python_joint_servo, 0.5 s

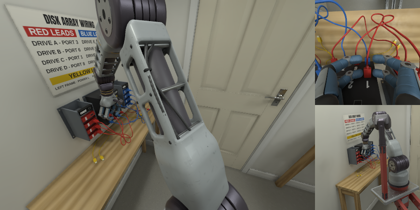R joints 2 29 96 2 52 -123, 861 -10 1013, 5 3 -100, -50 87 0, 20, tips 18 -18 131, 18 18 130, -18 19 131, -18 -18 130. Torso joints 419. Base. Camera 277 132 1414, 65 -56 -51, -65 -76 0
arm.servo_j([0.031, 0.510, 1.680, 0.041, 0.905, -2.150])
arm.gripper.move(0.020)
arm.move_thumb(0.018, -0.018, 0.131)
arm.move_index(0.018, 0.018, 0.130)
arm.move_middle(-0.018, 0.019, 0.131)
arm.move_ring(-0.018, -0.018, 0.130)
torso.move(0.419)
base.move(0.000, 0.000, 0.000)

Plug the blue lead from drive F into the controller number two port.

arm.servo_j([0.035, 0.482, 1.677, 0.040, 0.935, -2.153])
arm.move_middle(-0.018, 0.018, 0.131)
